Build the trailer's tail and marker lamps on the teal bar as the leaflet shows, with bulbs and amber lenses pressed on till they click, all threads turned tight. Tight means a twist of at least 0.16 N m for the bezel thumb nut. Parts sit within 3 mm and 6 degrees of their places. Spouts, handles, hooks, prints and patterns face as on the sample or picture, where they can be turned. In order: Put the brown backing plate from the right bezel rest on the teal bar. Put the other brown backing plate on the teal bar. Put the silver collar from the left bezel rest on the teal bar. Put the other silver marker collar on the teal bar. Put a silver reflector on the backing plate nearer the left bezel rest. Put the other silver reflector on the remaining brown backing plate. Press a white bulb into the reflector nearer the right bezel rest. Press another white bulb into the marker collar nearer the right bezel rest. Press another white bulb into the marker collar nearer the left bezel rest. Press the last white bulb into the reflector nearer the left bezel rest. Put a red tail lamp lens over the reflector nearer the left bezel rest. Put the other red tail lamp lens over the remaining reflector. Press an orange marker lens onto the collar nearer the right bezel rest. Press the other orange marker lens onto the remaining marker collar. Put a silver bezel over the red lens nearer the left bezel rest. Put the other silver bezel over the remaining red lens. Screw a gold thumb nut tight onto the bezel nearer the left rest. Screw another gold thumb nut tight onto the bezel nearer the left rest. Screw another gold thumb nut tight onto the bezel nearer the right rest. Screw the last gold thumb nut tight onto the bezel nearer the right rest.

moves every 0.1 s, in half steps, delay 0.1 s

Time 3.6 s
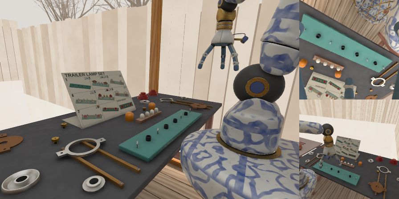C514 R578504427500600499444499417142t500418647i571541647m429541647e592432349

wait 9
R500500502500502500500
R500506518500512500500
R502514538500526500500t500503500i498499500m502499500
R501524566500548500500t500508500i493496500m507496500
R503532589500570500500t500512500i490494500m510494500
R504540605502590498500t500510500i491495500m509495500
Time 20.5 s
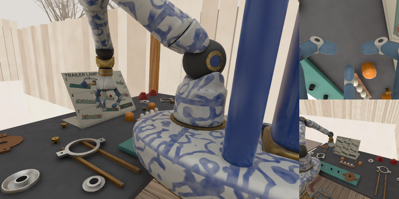C514 R448553418500600501492499600042t500471632i525514633m475515633e470450349

R380496416498460502500
R380502416500460502500
R380508418500462502500
R380516418498462502500e476548482
R380524418498462502500e469560489
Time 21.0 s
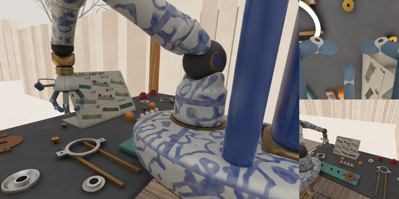C514 R416554396501600501458500591042t500471632i525514633m475515633e466459340

R382528418498464502500e468566499
R385530422500468502500e467572509
R392532429498472502500e468578521
R415526443498478504500
R441518464498486504500
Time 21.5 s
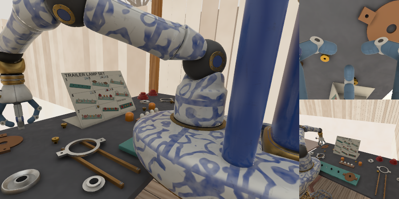C514 R387561375502600501433501574042t500471632i525514633m475515633e457478343

R470510483
hold
hold
hold
hold
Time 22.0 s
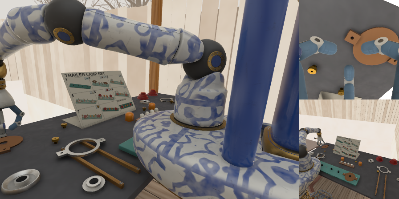C514 R381563372500600500430500572042t500471632i525514633m475515633e456481345

hold
R500498502
hold
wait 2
R500516502
R498536500
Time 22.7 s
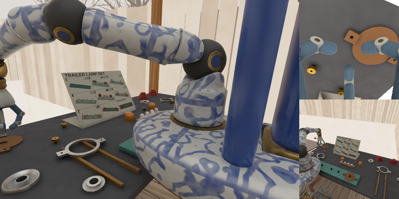C514 R381564372500600500430500572042t500471632i525514633m475515633e456482345

R496552500500498500500
R496558498
R498556500
R498548500
R500536500
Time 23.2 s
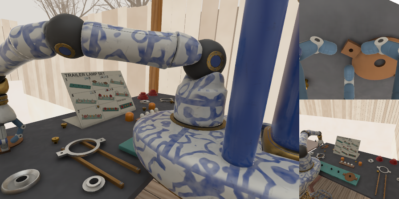C514 R380578372500600500430500571042t500471632i525514633m475515633e454490347

R500524500
R500512500
R500504500
Rt500504500i497499500m502499500
Rt500509500i493496500m507496500
Rt500512500i490494500m510494500
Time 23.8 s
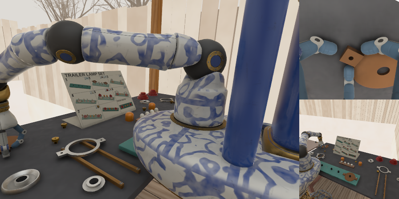C514 R380581372500600500430500571039t500473632i524514632m475514632e454492348

Rt500510500i490494500m510495500
Rt500508500i500501500m499501500
Rt500497499i495499498m504499498
Rt500502495i488494492m512494492
Rt500507493i481490487m519490487
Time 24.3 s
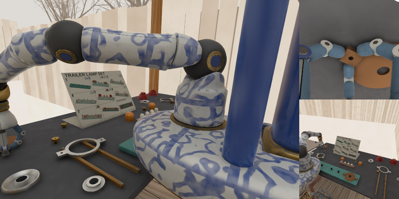C514 R380581372500600500430500571026t500482632i519511633m480511632e454492348

Rt500510493i480490486m521490486
hold
Rm519492488
Ri481492488
Rt500508495
R500496500
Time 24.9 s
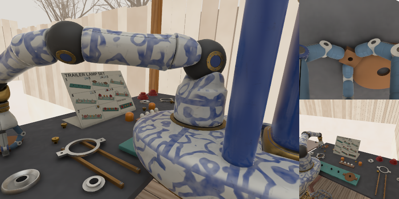C514 R380581372500600500430500571022t500483630i518508631m481508631e454492348

R500480500
R502458500
R506436503502492500500e508460485
R515424510502482500500e512446481
R538430524500466500500e520428478
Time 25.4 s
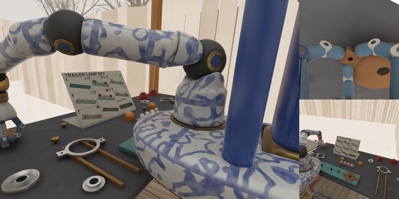C514 R382569373500600500425500567022t500483630i518508631m481508631e455484345

R565446539500450500500
R589456551502430500500
R605462561502416498500
R612472565502408498500
R614486566502408498500e541418528
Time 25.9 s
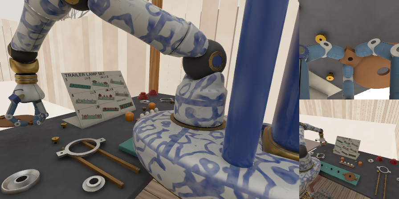C514 R404558386498600500400498509022t500483630i518508631m481508631e465458344

R607498561502418496500
R595506556502434496500
R572508543502454498500
R549508529500472498500
R525504515500486498500
